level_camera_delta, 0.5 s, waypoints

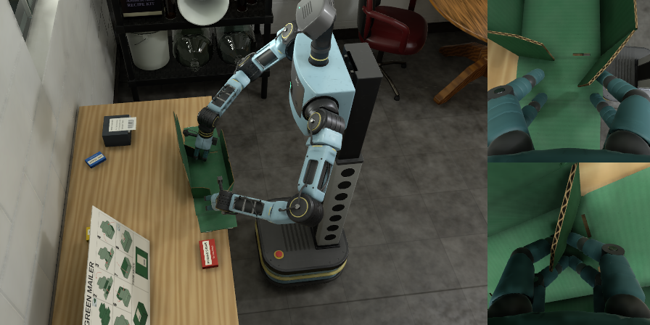R -171 1594 1345, -19 98 -8, 15 11 98, 0, tips 19 -9 129, 19 4 128, -19 5 130, -19 -5 130. L -83 1568 1099, -15 81 57, 98 4 21, 63, tips 18 40 131, 19 -39 131, -19 -39 131, -19 39 131. Base. Camera 2395, 0 77 64, 100 -1 0

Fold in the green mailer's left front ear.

R499508500500500499500t500517491i500477486m500473481r500528481 L479495555500500500498t500499500i500500500m500500500r500500500 B500500500
